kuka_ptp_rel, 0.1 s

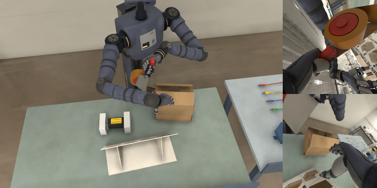R joints 87 44 -71 72 120 -95 -73, 558 -231 1093, -1 2 -100, -28 96 2, 78, tips 15 1 124, 21 93 125, 4 93 125, -12 94 122, -27 95 107. L joints 68 4 -62 119 27 -52 -34, 442 -220 1233, 85 -50 -19, 48 87 -15, 0, tips 40 -72 100, 19 -34 76, 5 -33 74, -9 -29 70, -20 -31 77. Torso joints 720. Base. Camera 1203 -759 2273, -53 33 -79, 57 82 -4

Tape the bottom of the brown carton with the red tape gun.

R: PTP_REL {A1 -0.25, A2 -0.06, A3 0.00, A4 -1.29, A5 0.08, A6 -0.41, A7 -1.15}
R: GRIP(78.1)
L: PTP_REL {A1 0.15, A2 -0.66, A3 -0.38, A4 -1.31, A5 0.02, A6 0.46, A7 -0.26}
SET_base({forward -0.2, left 0.0, turn_left 0.08})
